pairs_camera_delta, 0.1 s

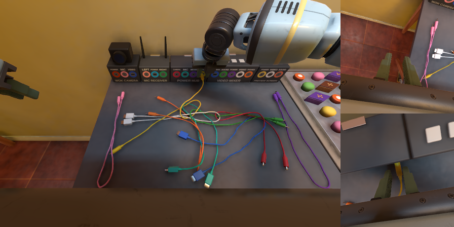R 130 -158 548, 0 24 97, 100 0 0, 24. L -348 -47 328, 0 25 97, 100 -1 0, 25. Base. Head 0 55. Camera 429, 0 -57 -82

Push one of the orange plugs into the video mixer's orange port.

R: position x=-18 y=+7 z=-34 rotation rx=+0.0 ry=-2.8 rz=-4.1 | L: position x=+0 y=+0 z=+0 | base forward=+0 left=+0 turn_left=+0.0 | head pan=+0.0 tilt=-0.1
